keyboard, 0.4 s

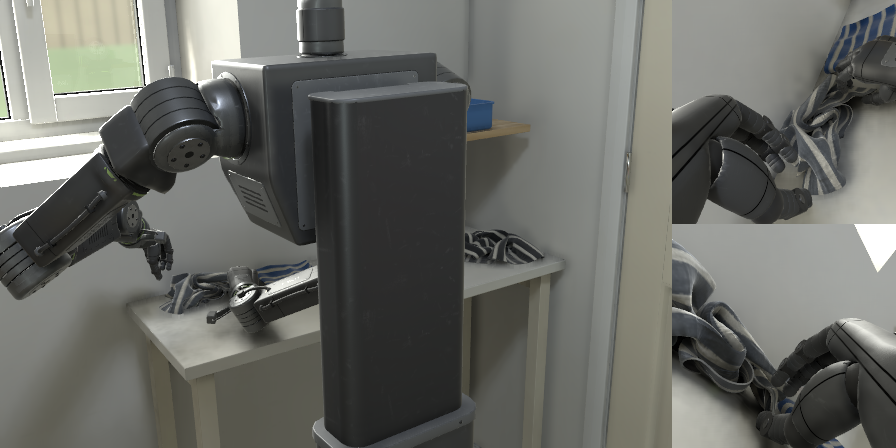R -245 596 1504, -19 62 76, -15 -78 60, 22, tips 13 22 104, 17 57 105, 4 57 105, -10 57 102, -23 59 92. L -369 498 1382, 5 98 20, -21 21 -95, 22, tips 13 -22 105, 18 -57 105, 4 -57 105, -11 -57 102, -24 -59 92. Base. Camera 1420, -1 29 96, 100 3 0

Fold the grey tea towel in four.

R> w2
